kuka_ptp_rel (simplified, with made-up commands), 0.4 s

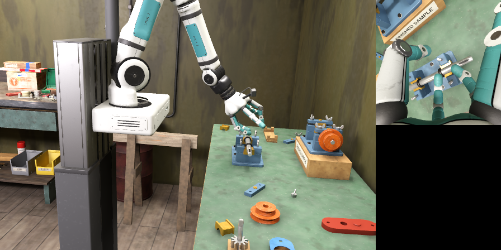R joints -29 11 144 57 -22 146, 500 153 162, 66 1 -75, -75 -2 -66, 50, tips 0 -33 146, 112 -36 130, 19 27 147, -20 27 147, -109 -35 133. Torso joints 755. Base. Camera 383 -1161 528, -10 96 -28, 99 11 4

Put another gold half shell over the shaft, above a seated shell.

PTP_REL {A1 19.59, A2 -1.79, A3 -2.21, A4 -8.59, A5 13.95, A6 -11.49}
